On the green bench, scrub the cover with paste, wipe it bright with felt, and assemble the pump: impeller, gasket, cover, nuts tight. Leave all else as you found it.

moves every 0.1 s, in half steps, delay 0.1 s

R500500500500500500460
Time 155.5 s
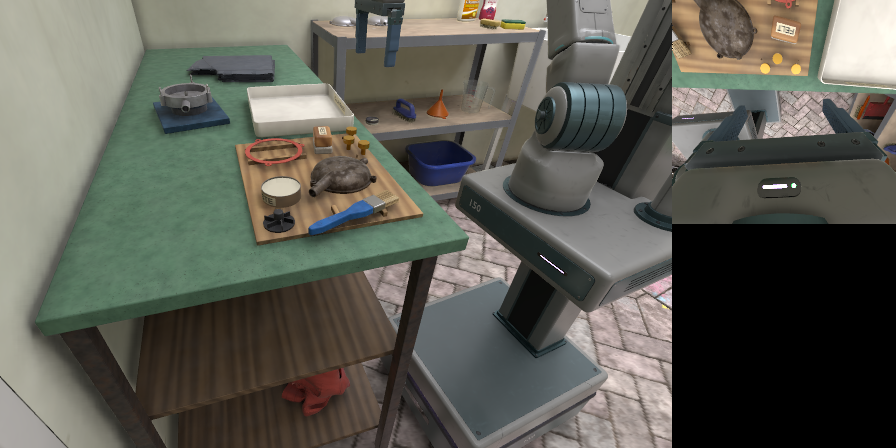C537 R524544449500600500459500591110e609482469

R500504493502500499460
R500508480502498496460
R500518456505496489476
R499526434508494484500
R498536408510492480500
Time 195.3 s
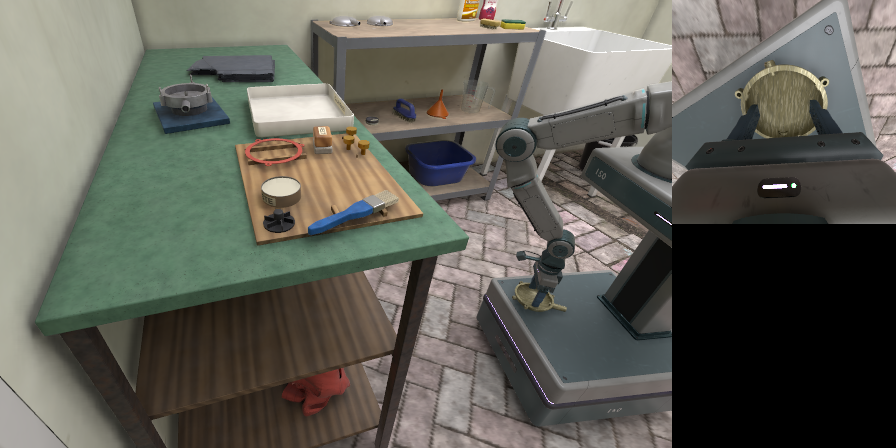C537 R675729457501600500531500595072e628600482

R500510500
R500508500
R500508500
R500508500
R500510500
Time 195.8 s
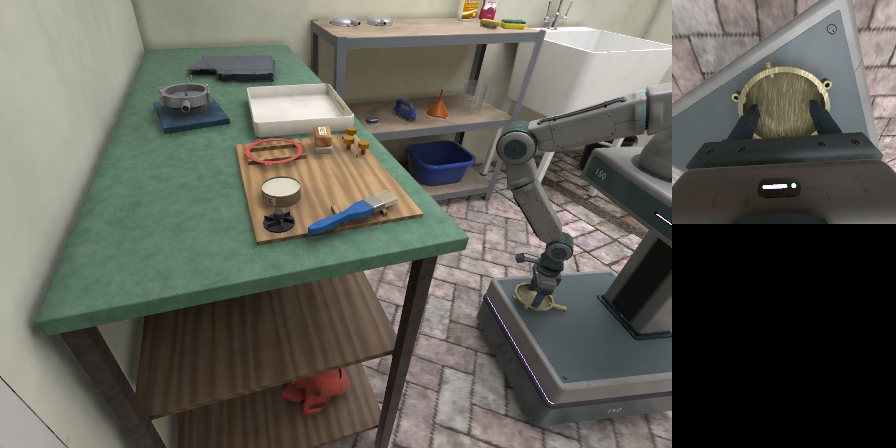C537 R675732457500600500531500595072e629602481

R500500500
hold
hold
hold
hold
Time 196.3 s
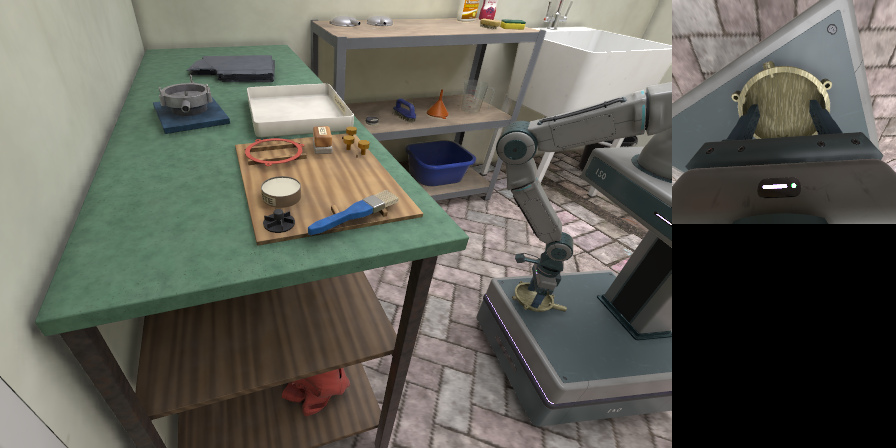C537 R675732457500600500531500595072e629602482

hold
R500502500501498502500
R500502500500500503500
R500502500501506502500
R499502498500514500500
R497502500500524500500
R494502499500536500500
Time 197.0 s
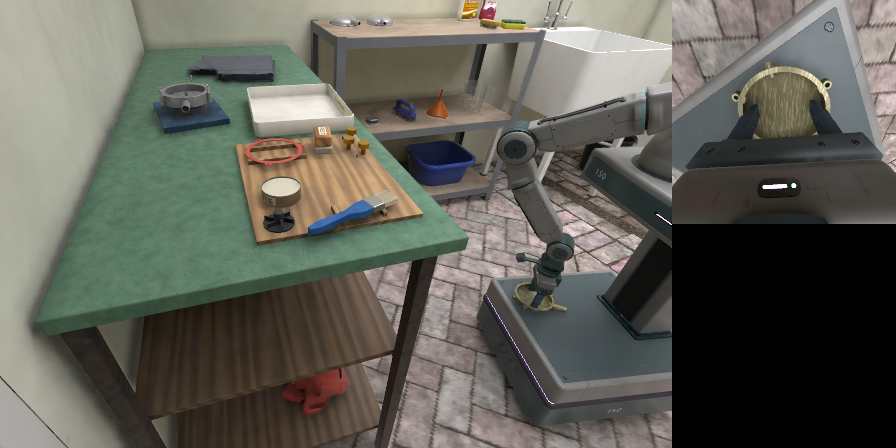C537 R675732457500600500537500593072e630602483

R492502499500546500500
R492502499500552500500
R492504499501556502500
R493504497501556502500
R492504496501556502500
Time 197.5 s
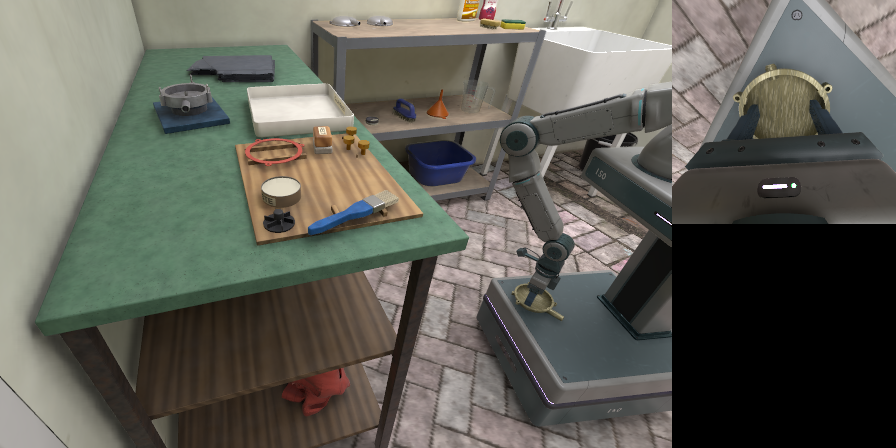C537 R673732457500600501572500569072e637602492

R492504496498556501500
R490504497498556501500
R492504499498554501500e552508541
R490504497501554502500
R493504497501556502500
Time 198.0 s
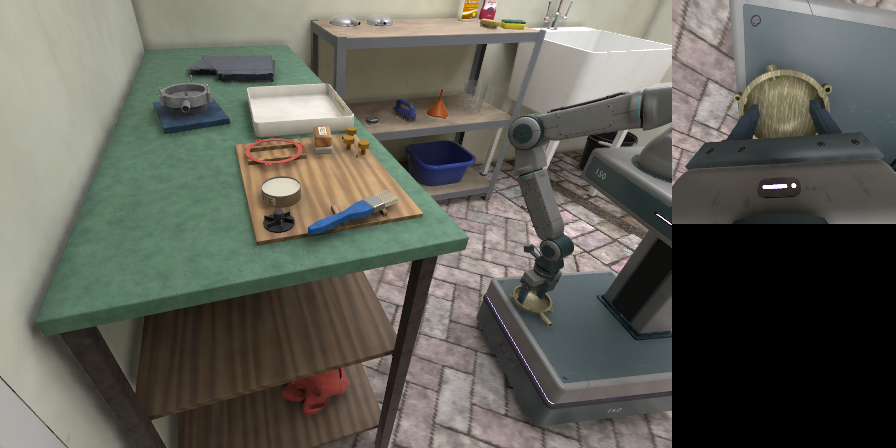C537 R671732457500600500596500527072e647602503

R492504496500556500500
R492504496498556501500
R492504496498554501500e562516527
R492504496501554502500e565518525
R492504496501556502500
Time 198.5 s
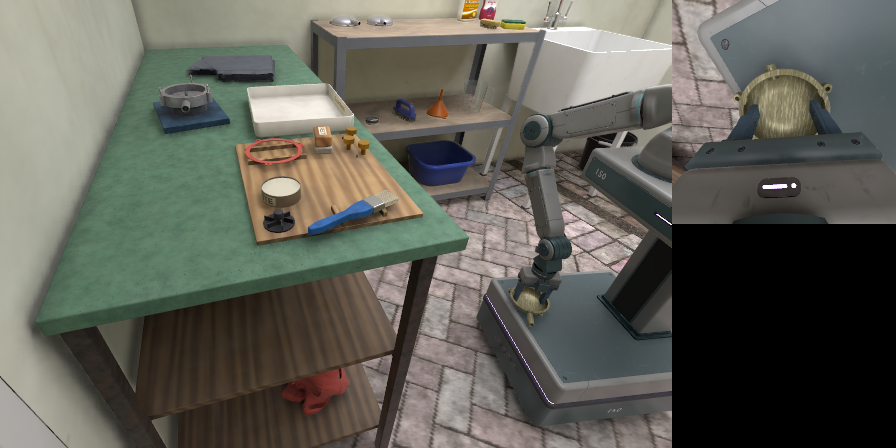C537 R669731456500600501596500473072e664606512

R492504496501556502500
R493504497498554501500
R493504497498554501500
R492504499500556500500e534512503
R492506499501556502500e508508497
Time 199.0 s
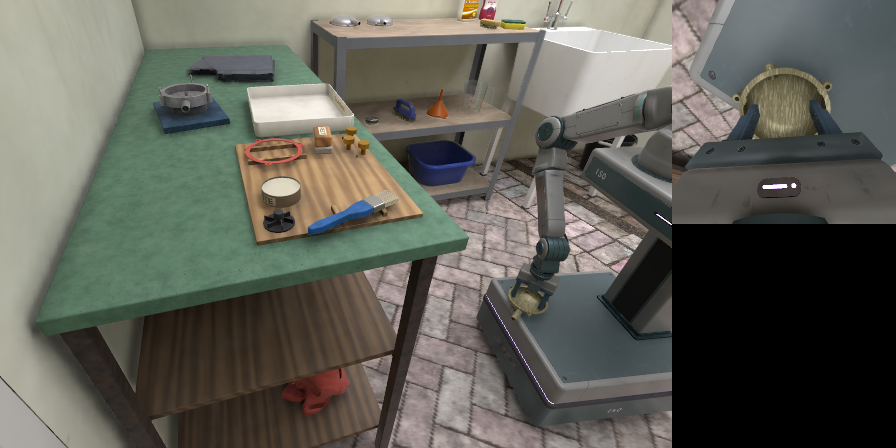C537 R667731455500600500575500434072e676609515

R492506499501554502500e495504496
R492504499501552502500e495504496
R492504499500550500500e495502496
R493504497500542500500e495502496
R494504499498530501500e496502498
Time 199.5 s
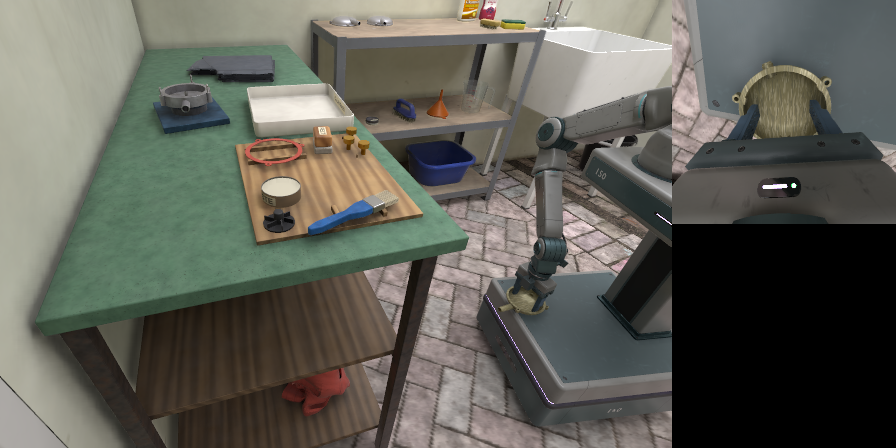C537 R666731455501600501536500407072e676610515

R496504498500518503500
R499504498500510500500e498502497
hold
hold
hold
